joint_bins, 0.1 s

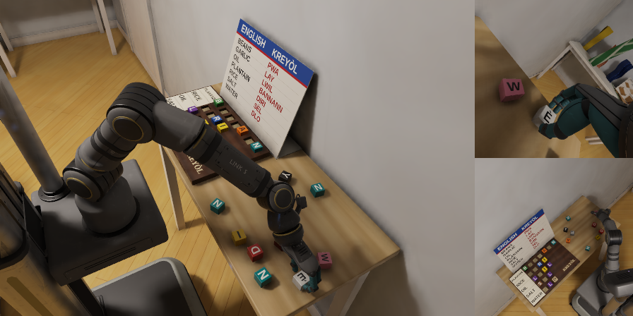R joints 47 31 7 99 -57 33 86, 402 -381 32, 0 0 -100, 12 -99 0, 32, tips 12 17 105, 18 61 105, 3 61 105. Torso joints 467. Base. Camera 102 -632 755, 34 64 -69, 88 -47 0

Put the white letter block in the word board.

128 128 128 128 128 128 128 73 128 130 128 128 126 128 128 126 128 128 128 128 128
